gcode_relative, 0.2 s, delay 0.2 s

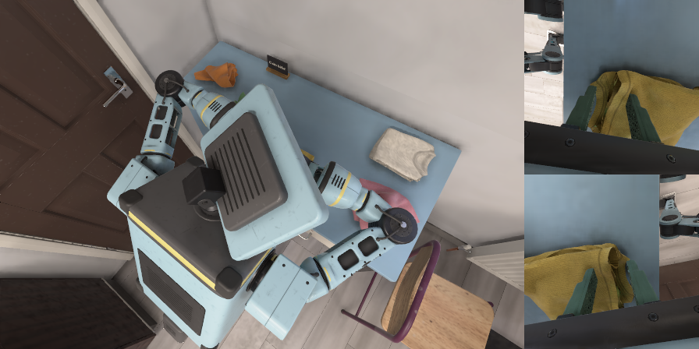R 369 -52 876, 3 20 -98, -100 2 -3, 41. L 371 66 881, 3 -14 -99, 100 -1 3, 41. Base. Camera 106 -243 1746, 26 30 -92, 58 -81 -10

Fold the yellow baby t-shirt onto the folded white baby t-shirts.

T1 G91 G1 X2.3 Y0.9 Z-9.0 A1.0 B-0.8 C-0.6 S40.8
T2 G91 G1 X1.4 Y-0.2 Z-8.7 A1.4 B-1.2 C0.0 S40.8
